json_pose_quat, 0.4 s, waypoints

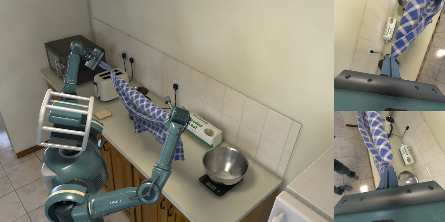R 462 102 530, -4 75 -66, 77 45 46, 2. L 135 580 551, 73 12 -68, -54 -50 -68, 2. Camera 351 -957 1321, 6 82 -57, 100 -6 2
{"right": {"position": [0.462, 0.102, 0.530], "rotation": [0.190, -0.378, -0.829, -0.365], "gripper": 0.002}, "left": {"position": [0.135, 0.580, 0.551], "rotation": [0.249, -0.804, 0.437, -0.317], "gripper": 0.002}}

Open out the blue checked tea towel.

{"right": {"position": [0.463, 0.114, 0.544], "rotation": [0.148, -0.348, -0.859, -0.346], "gripper": 0.000}, "left": {"position": [0.117, 0.580, 0.548], "rotation": [0.261, -0.806, 0.461, -0.265], "gripper": 0.000}}
